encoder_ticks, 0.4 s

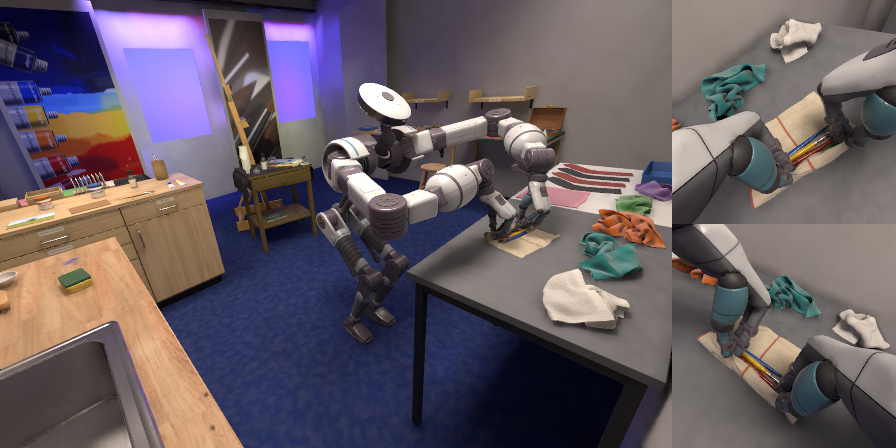R joints 119 29 -83 117 61 -89 95, 658 80 843, -20 18 -96, 97 -7 -22, 0, tips 21 49 154, 29 65 156, 6 62 154. L joints 146 53 -115 107 99 -61 32, 701 201 847, -42 -1 -91, -85 36 39, 0, tips 20 -49 154, 30 -65 156, 6 -63 154. Torso joints 279. Base. Camera 1107 -1068 1407, -72 57 -41, 65 76 -8
3399,2374,1106,3378,2741,1038,3126,0,21,49,154,29,65,156,6,62,154,3705,2654,742,3265,3177,1349,2412,0,20,-49,154,30,-65,156,6,-63,154,279,0,0,2048

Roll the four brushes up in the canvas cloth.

3388,2379,1127,3341,2799,1052,3091,0,24,68,147,29,49,149,7,58,152,3698,2637,745,3238,3203,1326,2398,0,22,-59,151,29,-55,152,6,-61,154,279,0,0,2048
